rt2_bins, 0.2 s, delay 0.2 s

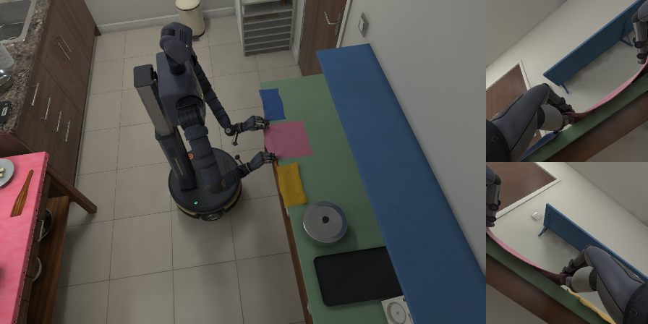R 445 -254 799, 96 8 -27, 26 9 96, 0, tips 14 41 125, 21 51 126, 3 49 125, -13 47 122, -27 49 110. L 453 -49 799, 95 -16 -27, -25 11 -96, 0, tips 15 -40 125, 22 -49 125, 4 -49 126, -13 -46 122, -28 -49 109. Base. Camera 192 -1178 2378, 5 50 -86, 98 -19 -6

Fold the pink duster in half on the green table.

0 124 128 134 129 146 128 255 128 128 128 128 128 128 128 128 128 128 128 128 128 128 128 123 128 134 129 146 128 255 128 128 128 128 128 128 128 128 128 128 128 128 128 128 128 128 128 128
